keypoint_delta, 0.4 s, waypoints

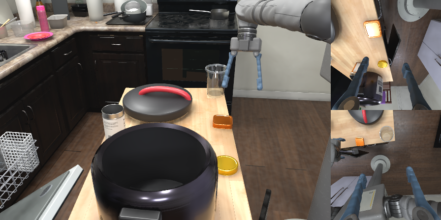R 381 203 1265, 0 100 0, 3 0 100, 124. L 255 450 985, -10 92 -39, 91 -7 -40, 105. Camera 1543, -1 48 88, 100 3 0

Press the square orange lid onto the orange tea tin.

R500500500500500500500500500 L448595573520495508500478436
